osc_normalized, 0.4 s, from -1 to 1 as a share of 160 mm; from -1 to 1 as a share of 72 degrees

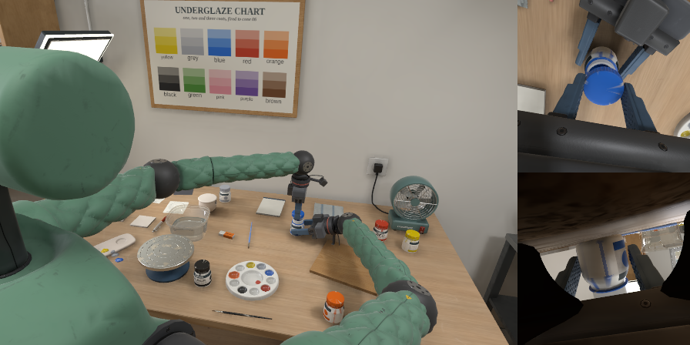R 1014 -3 778, 1 94 -34, -100 1 0, 60. L 1010 -1 848, 0 0 -100, -97 -23 0, 46. Base. Camera -60 -326 1501, 83 38 -40, 43 -90 2

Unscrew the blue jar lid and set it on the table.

[-0.002, 0.000, 0.006, 0.000, 0.000, 0.000, -0.45, -0.394, 0.110, -0.060, 0.000, 0.000, 0.000, 0.34, 0.000, 0.000, 0.000]
